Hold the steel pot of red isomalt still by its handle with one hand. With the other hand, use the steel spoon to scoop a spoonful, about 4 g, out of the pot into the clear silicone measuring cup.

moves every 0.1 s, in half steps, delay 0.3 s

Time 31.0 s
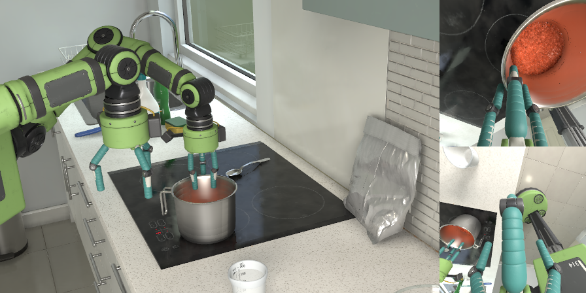C522 R450613489500600500460500408102e393569452 L479652575500600500505500400038e423573611

hold
hold
hold
hold
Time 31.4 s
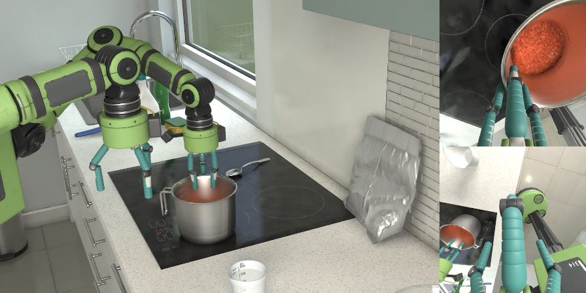C522 R450613489500600500460500408102e393569452 L479652575500600500505500400038e423573611

hold
hold
hold
hold
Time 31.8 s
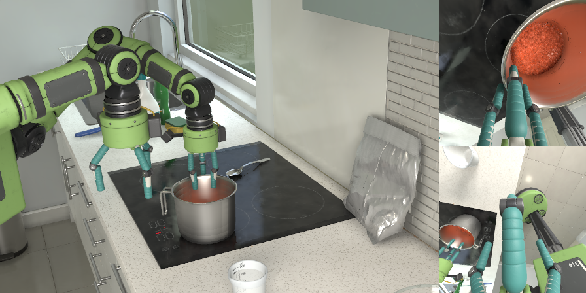C522 R450613489500600500460500408102e393569452 L479652575500600500505500400038e423573611

hold
hold
L500498500
L500486500
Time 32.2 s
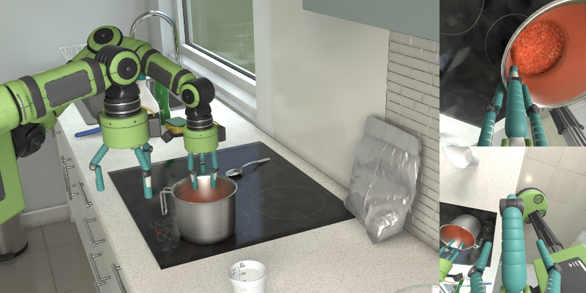C522 R450613489500600500460500408102e393569452 L479652575500600500505500400038e423573611

L500468500
L499440504500500498500
L497422512501502494497
L492424535503502480500e448500549
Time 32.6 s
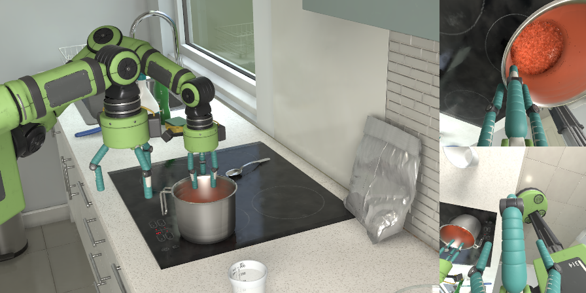C522 R451613489500600500460500408102e393569452 L479651575500600499505499400038e423573611

L486438562503504468500e426540590
R500500502500500500497 L482458578503504460500e421586611
R500502508502498499500 L488474571503504462500e434608600
R500506510505498497500 L495486558501506467500e446598574
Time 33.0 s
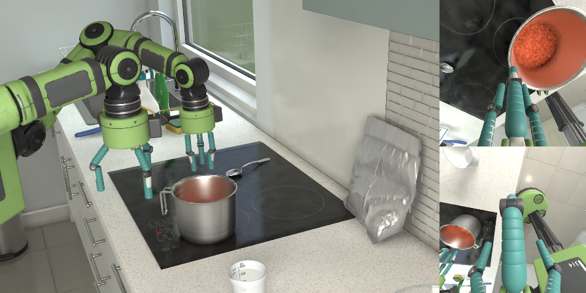C522 R451613489500600500460500408102e393569452 L478639578506600500504500400035e418570614

R502508509505498495500 L499492547500506471500e450564548
R501508506505498495500 L500492543502506474497e439522533
R499510514510496494494 L505496550498508473500e423486523
R497518532517492490500 L519508568491516467500e412470517
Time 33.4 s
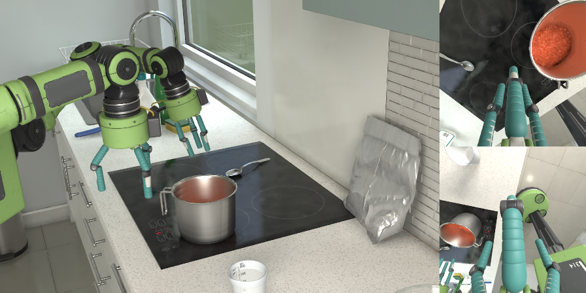C522 R450613491501600501461502408099e393569451 L476634590528596500501499400035e406585631

R497528549524488483490 L540520585482524463500e416486518
R497540565534482475500 L565536593474534461500
R498550582544478469489 L586548592469540464500
R497554592551474465500 L598558592471540473500
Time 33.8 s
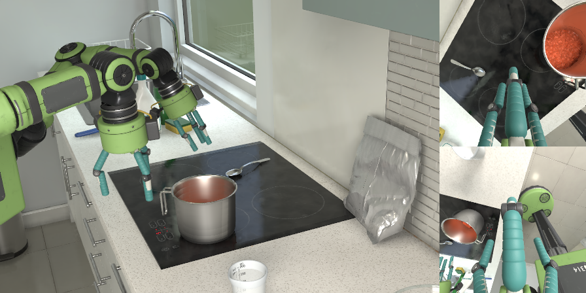C522 R450616494505600508464509407090e392570448 L478634599544590495494497400032e395586636

R495556600554472463489 L602558593480538481500
R494556599556472464500 L590548597499526496500
R493556601556472464489 L574536597520514511500
R492556599556472464500e514592466 L548522587537498527500
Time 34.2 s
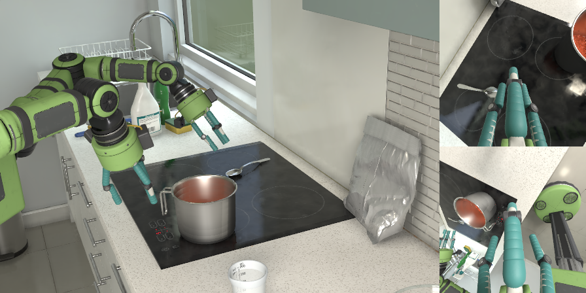C522 R450624507520592533480537409071e391575438 L492642614555577469471483406032e390593639

R490556598556472462489e517598479 L526512574547486537500
R488554598556472462500 L513502567552478541500
R488554598556472464490 L507498565556476540500
R490562598553474465500 L506508561555476539500
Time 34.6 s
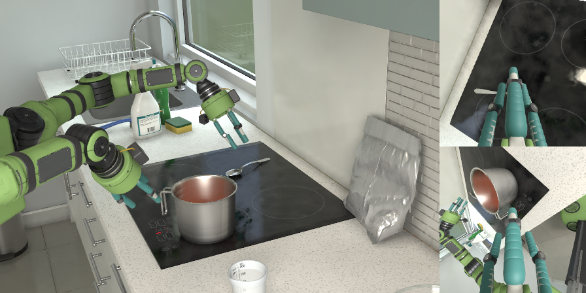C522 R449634524530572563505565424051e393588430 L504647630548584473464490407032e407606635

R494570595549476466500 L505524557553476537500
R501578584536484476500 L505550540539482527500
R507580569522492485500 L504570526
R509568549 L501572515511494507500
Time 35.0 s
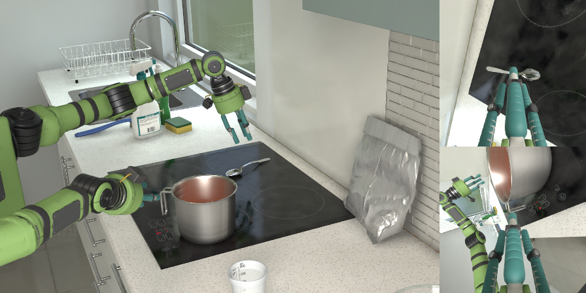C522 R448643540530542586531581450036e396609430 L506648640529596505475513404032e422613625

R506554534 L498560508
R504532519 L499536504
hold
R502506500
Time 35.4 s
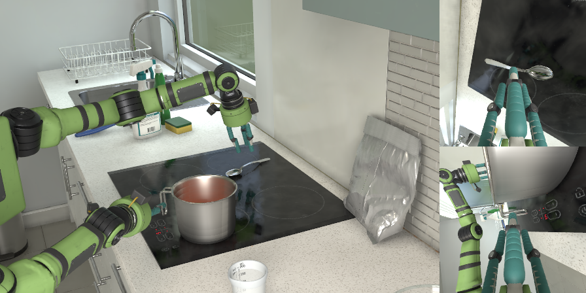C522 R449655551528528592541583462036e397633438 L507659645519596519479523405032e429615619

hold
hold
hold
hold
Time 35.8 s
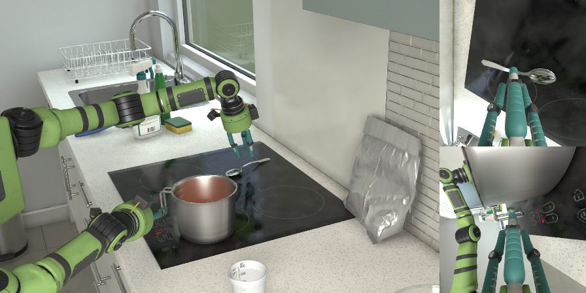C522 R449658553529528592541583462036e397637441 L507662645519596520480524405032e428617619

hold
R500500500
hold
hold
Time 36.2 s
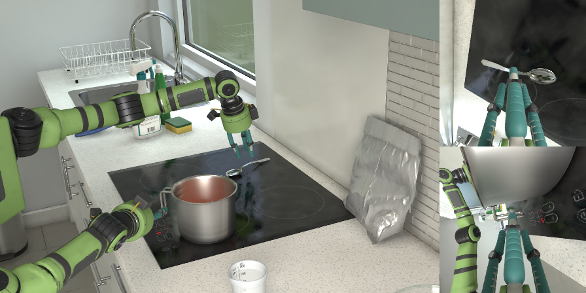C522 R449658553528528592541583462036e397637441 L507662645519596520480524405032e428617619

hold
hold
hold
hold
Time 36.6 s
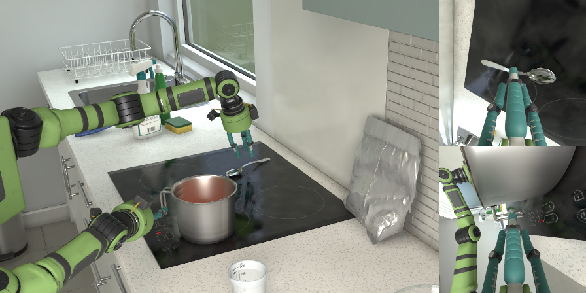C522 R449658553528528592541583462036e397637441 L507662645519596520480524405032e428617619

hold
hold
hold
hold
